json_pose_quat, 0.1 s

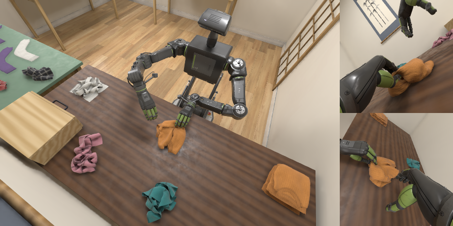R 609 -120 153, -2 0 -100, 48 88 -1, 86, tips 15 -3 125, 21 97 125, 4 97 125, -12 98 121, -28 97 106. L 551 42 47, 79 0 -61, -61 0 -79, 0, tips 20 -47 122, 23 -61 128, 5 -51 125, -12 -47 122, -28 -49 110. Base. Camera 1017 191 886, -51 -23 -83, -48 88 5
{"right": {"position": [0.609, -0.120, 0.153], "rotation": [0.007, -0.248, -0.969, 0.003], "gripper": 0.086, "thumb": [0.015, -0.003, 0.125], "index": [0.021, 0.097, 0.125], "middle": [0.004, 0.097, 0.125], "ring": [-0.012, 0.098, 0.121], "little": [-0.028, 0.097, 0.106]}, "left": {"position": [0.551, 0.042, 0.047], "rotation": [0.312, -0.633, 0.635, -0.313], "gripper": 0.000, "thumb": [0.020, -0.047, 0.122], "index": [0.023, -0.061, 0.128], "middle": [0.005, -0.051, 0.125], "ring": [-0.012, -0.047, 0.122], "little": [-0.028, -0.049, 0.110]}, "base": [0.000, 0.000, 0.000]}

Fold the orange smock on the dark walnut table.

{"right": {"position": [0.628, -0.106, 0.151], "rotation": [0.004, -0.218, -0.976, 0.004], "thumb": [0.015, -0.004, 0.124], "index": [0.021, 0.098, 0.125], "middle": [0.004, 0.098, 0.125], "little": [-0.028, 0.098, 0.106]}, "left": {"position": [0.551, 0.043, 0.046], "thumb": [0.021, -0.078, 0.101], "index": [0.019, -0.029, 0.113], "middle": [0.005, -0.042, 0.119], "little": [-0.027, -0.049, 0.110]}}
